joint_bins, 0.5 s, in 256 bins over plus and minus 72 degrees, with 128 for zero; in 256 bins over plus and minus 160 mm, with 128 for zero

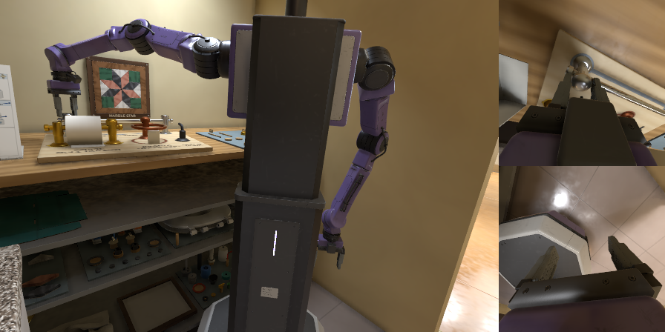R joints 38 22 40 62 -147 -25 118, 199 -242 420, 0 0 -100, 0 -100 0, 94. L joints 128 60 -70 44 61 -87 -9, 184 835 959, 0 -1 -100, 83 -56 0, 40. Torso joints 762. Base. Camera -774 35 1082, 96 7 -27, 10 -99 7

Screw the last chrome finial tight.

128 128 128 128 128 128 128 255 131 127 128 130 125 130 113 0 128 128 128 128
